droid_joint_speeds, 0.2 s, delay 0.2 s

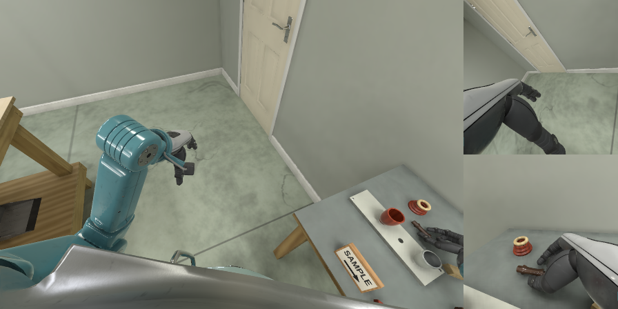R joints 2 32 36 42 97 -34 -26, 377 -627 15, 63 37 -68, 51 -86 0, 16, tips 15 25 124, 15 69 125, 6 44 74. L joints 15 15 -19 143 5 -115 26, 368 180 268, 0 0 -100, -100 0 0, 96, tips 15 12 123, 21 -106 124, 4 -106 125. Torso joints 427. Base. Camera 107 12 676, 60 10 -80, 16 -99 0

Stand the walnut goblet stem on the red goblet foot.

[0.13, 0.07, 0.02, -0.25, 0.08, -0.23, -0.30, 0.83, 0.000, 0.000, 0.000, 0.000, 0.000, 0.000, 0.000, 0.000, 0.000, 0.00, 0.00, 0.00, 0.00, 0.00, 0.00, 0.00, 0.00, 0.000, 0.000, 0.000, 0.000, 0.000, 0.000, 0.000, 0.000, 0.000, 0.000, 0.000, 0.000, 0.00]
